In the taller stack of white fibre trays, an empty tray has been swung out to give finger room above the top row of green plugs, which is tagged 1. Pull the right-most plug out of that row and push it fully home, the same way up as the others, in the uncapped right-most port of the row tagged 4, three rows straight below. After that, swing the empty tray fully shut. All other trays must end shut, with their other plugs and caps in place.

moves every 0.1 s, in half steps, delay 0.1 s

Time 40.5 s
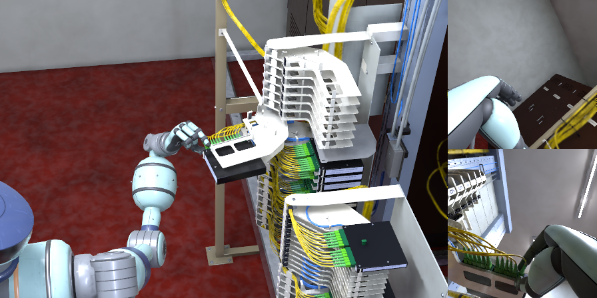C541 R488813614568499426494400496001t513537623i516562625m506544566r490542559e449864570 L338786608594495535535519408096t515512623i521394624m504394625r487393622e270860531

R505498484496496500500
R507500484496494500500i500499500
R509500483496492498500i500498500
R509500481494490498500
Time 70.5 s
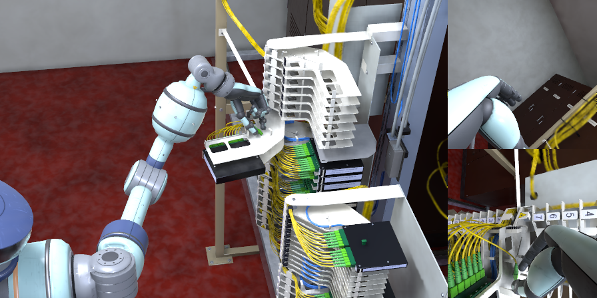C541 R521801619540575448571510570007t515531624i515563625m506543574r490540566e450821587 L338786608594495535535519408096t515512623i521394624m504394625r487393622e270860531

hold
R500500496506500506500
R502496496511502515500i500501501
R502496494515502521500
R505498492516502523500
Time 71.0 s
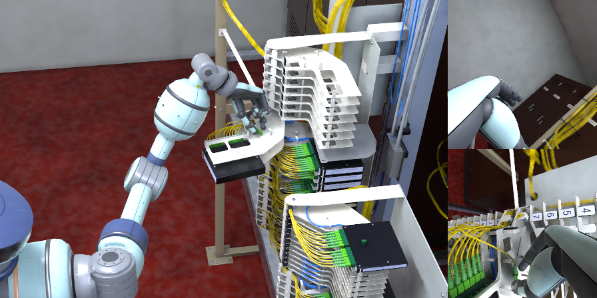C541 R521801619532582453571512570007t515531624i515564626m506543574r490540566e450817588 L338786608594495535535519408096t515512623i521394624m504394625r487393622e270860531

R505500492516502523500
R504502494517500519500i500499500
R502502494509500513500
Ri500499499
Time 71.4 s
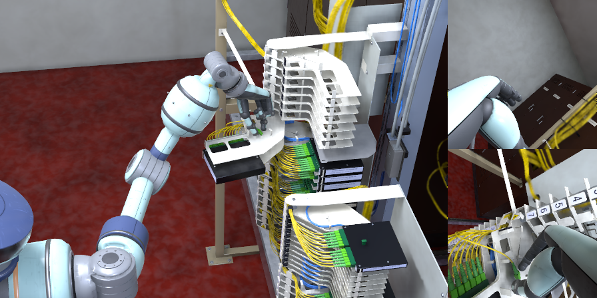C541 R521801619520591462569514571008t515531624i515564626m506543574r490540566e452812588 L338786608594495535535519408096t515512623i521394624m504394625r487393622e270860531

R500502498500500500500
Ri500498499
R500502496
hold
hold
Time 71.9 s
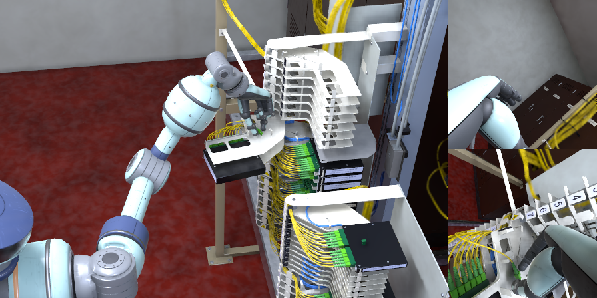C541 R521802619520591463569514571007t515531624i515562625m506543574r490540566e452812588 L338786608594495535535519408096t515512623i521394624m504394625r487393622e270860531

R500504496
hold
R498506496
hold
Ri500500501
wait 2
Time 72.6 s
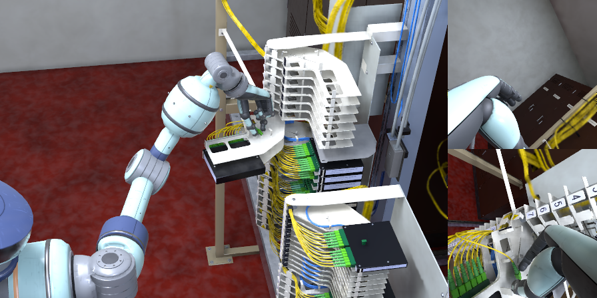C541 R521802619520591463570513571007t515531624i515563626m506543574r490540566e451812588 L338786608594495535535519408096t515512623i521394624m504394625r487393622e270860531

hold
R500504494504502496500i500500499
R499500492509504491500
R497498492509506489500
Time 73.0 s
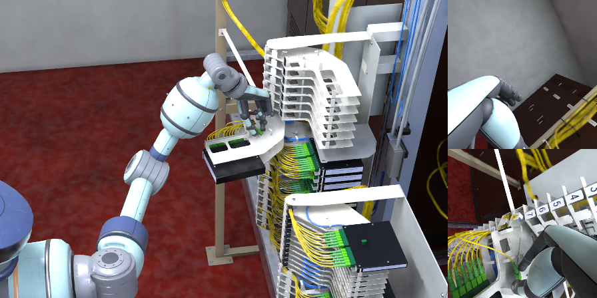C541 R521802618523591466571508570007t515531624i515562625m506543574r490540566e450815588 L338786608594495535535519408096t515512623i521394624m504394625r487393622e270860531

R496498494509504489500
R498498494507502492500 L500498496
hold
R500500496
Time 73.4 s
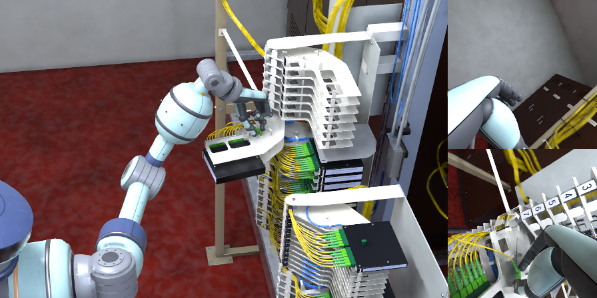C541 R520802618527591470573501569006t514532624i515562625m506543574r490540566e448818588 L338786608594495535535519408096t515512623i521394624m504394625r487393622e270860531

Rt501498500
hold
hold
R500502496t501501501i500498501
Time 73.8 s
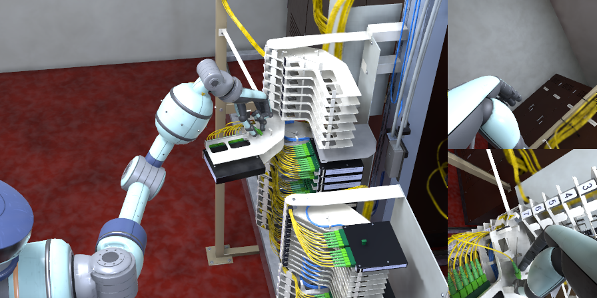C541 R520802618527591469573501569006t514532624i515562625m506543574r490540566e448818588 L338786608594495535535519408096t515512623i521394624m504394625r487393622e270860531

Rt501501500i500499500
Rt501505499i501494498m500500498r500500499
R500502498t502511497i502489496m500500497r500500497
R500502498t502511497i502490497m500500497
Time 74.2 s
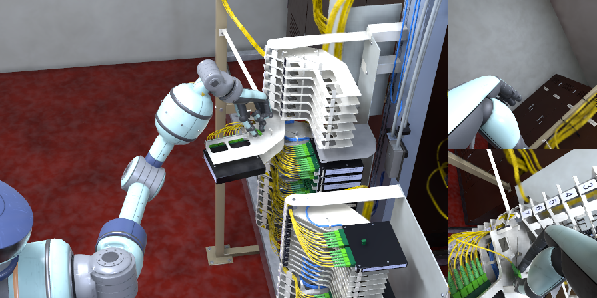C541 R520802618527591469573501569000t515536623i516557624m506544572r490540565e448818588 L338786608594495535535519408096t515512623i521394624m504394625r487393622e270860531

Rt501507499i501494499m500500497r500500497
Rt501504499i501496499m500500497r500500497
Rt501505498i501494498m500500497
Rt501507497i501493497m500500497r500500497
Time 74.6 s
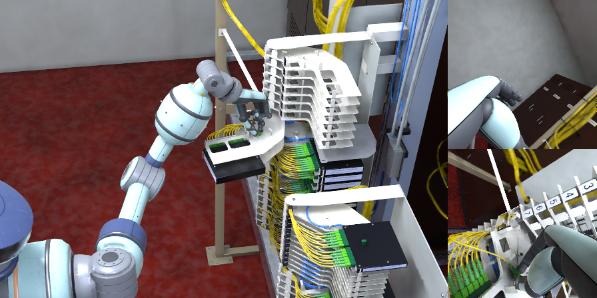C541 R520802618527591469573501569000t515537623i516557624m507544569r490540561e448818588 L338786608594495535535519408096t515512623i521394624m504394625r487393622e270860531

Rt501507498i501493498m500500497r500501497
Rm500500497
R500498496t500503499i500496499m500500497r500501498
R500496496t501504499r500501498
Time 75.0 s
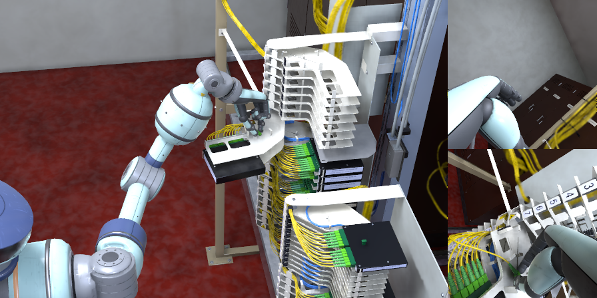C541 R520802618527591469573501569000t515537623i516557624m507544565r490541558e448818588 L338786608594495535535519408096t515512623i521394624m504394625r487393622e270860531

Rm500501498
R500494494t500501500i500499500m500501500r500501500
R501490492m500500502r500500502
R503488492t500502500
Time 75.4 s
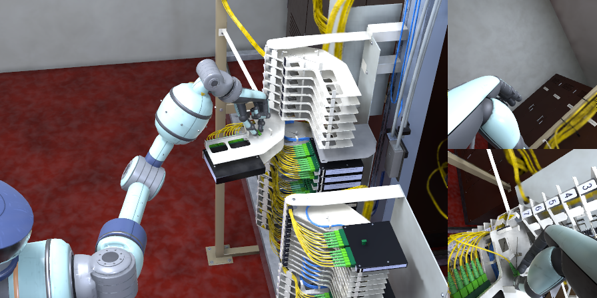C541 R520801618527591469573501569000t515536624i516558625m507545564r490542557e448817588 L338786608594495535535519408096t515512623i521394624m504394625r487393622e270860531

Ri500497499m500499503r500499502
R500498496r500499502
hold
Rt500503499
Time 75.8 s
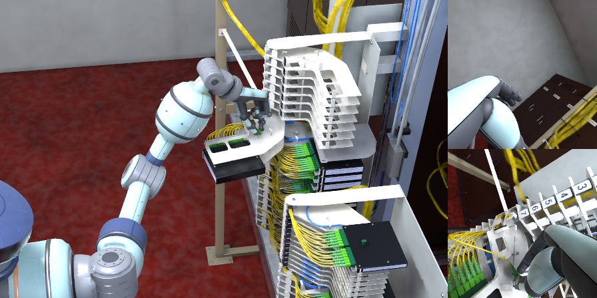C541 R520800617527591469573501569000t515537624i516557625m507544567r490541560e449817588 L338786608594495535535519408096t515512623i521394624m504394625r487393622e270860531

hold
R500494496500502500500
R500488494500504498500
R497484492498508498500
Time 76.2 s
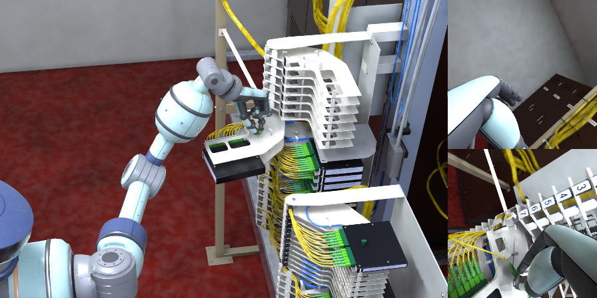C541 R520799617527591469574501568000t515537624i516557625m507544567r490541560e449816588 L338786608594495535535519408096t515512623i521394624m504394625r487393622e270860531

R491482489498510498500
R483482485496516496500
R477484482496522494500
R471492482494524494500
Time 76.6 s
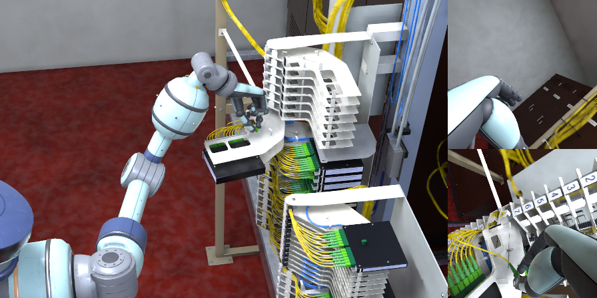C541 R517796614526589464581500558000t515537624i516557625m507544567r490541560e448815588 L338786608594495535535519408096t515512623i521394624m504394625r487393622e270860531

R469498482494524496500
R469500482494522496500
R467504482494520496500
R465506482496520496500
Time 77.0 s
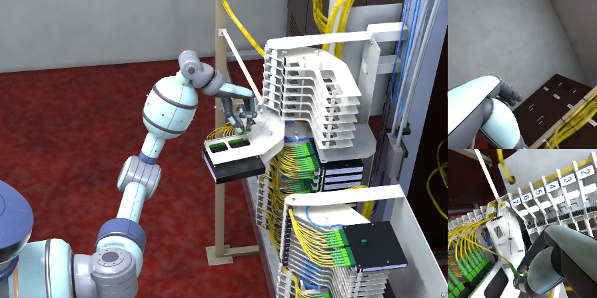C541 R510796611523587455590499544000t515537624i516557625m507544567r490541560e445819588 L338786608594495535535519408096t515512623i521394624m504394625r487393622e270860531

R465506482496520496500
R471508482496518498500
R477508484496514498500
R485510489498510500500e478506500
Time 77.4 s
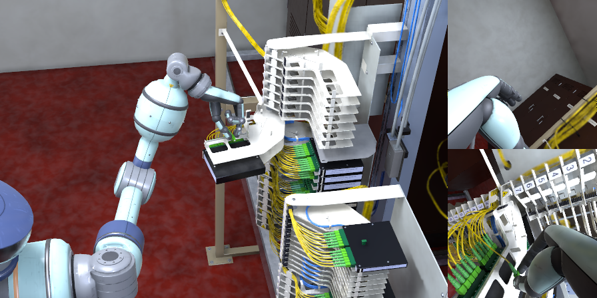C541 R503798608519585451595497531000t515537624i516557625m507544567r490541560e443822588 L338786608594495535535519408096t515512623i521394624m504394625r487393622e270860531

R488512493498506500500e474506500
R492510495498504500500e478502500
R496506496e482502499
R500502496e490500499
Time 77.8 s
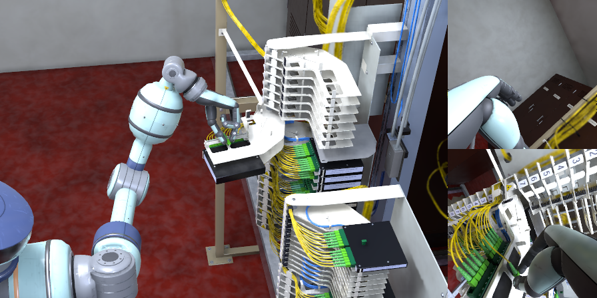C541 R501800607517584449596498528000t515537624i516557625m507544567r490541560e438823588 L338786608594495535535519408096t515512623i521394624m504394625r487393622e270860531

Re498500500
hold
hold
R500502498
